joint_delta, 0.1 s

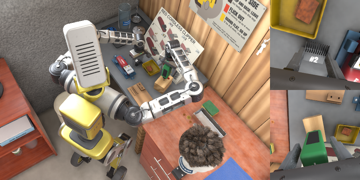R joints 110 40 -106 93 -75 87 -125, 475 -192 177, 0 0 -100, 9 100 0, 72. L joints 88 8 -105 58 97 -76 -63, 542 40 22, 0 0 -100, -92 39 0, 51. Torso joints 363. Base. Camera -422 -445 1383, 47 24 -85, 52 -85 5

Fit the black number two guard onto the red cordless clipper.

R530494522480525544493500 L530512519525509468510489 B500500500
